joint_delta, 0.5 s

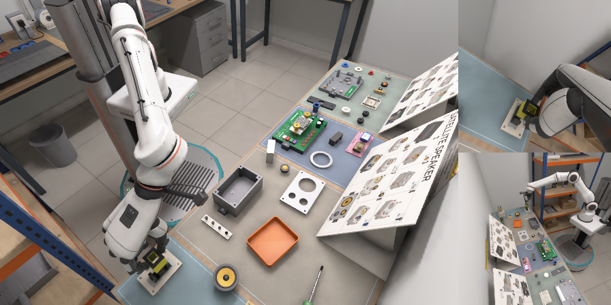R joints 45 38 75 -56 63 62, 506 -586 956, 0 1 -100, -24 -97 -1, 17, tips 22 38 176, 22 89 177, 9 64 89, -14 60 80, -31 60 72. Torso joints 494. Camera 815 -714 1609, -32 58 -75, 90 43 -5

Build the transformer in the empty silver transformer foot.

R499509511492480525485t502523493i503478493m500500500r500500500l501500500
